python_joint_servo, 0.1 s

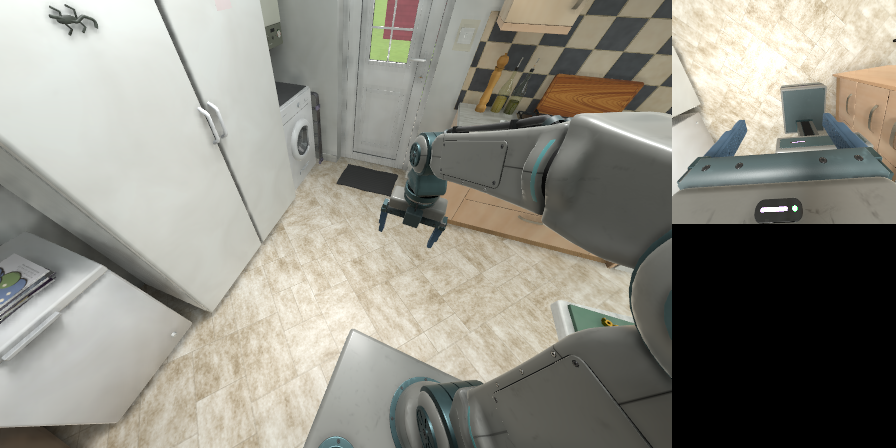R joints -30 -1 -2 120 0 61 28, 377 169 231, 0 0 -100, 0 -100 0, 110. Torso joints 582. Base. Camera -4 183 669, 59 27 -76, 42 -91 0
arm.servo_j([-0.522, -0.010, -0.029, 2.090, 0.000, 1.062, 0.492])
arm.gripper.move(0.110)
torso.move(0.582)
base.move(0.000, 0.000, 0.000)

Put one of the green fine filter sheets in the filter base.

arm.servo_j([-0.524, -0.017, -0.027, 2.096, -0.002, 1.061, 0.497])
base.move(0.012, 0.000, 0.001)
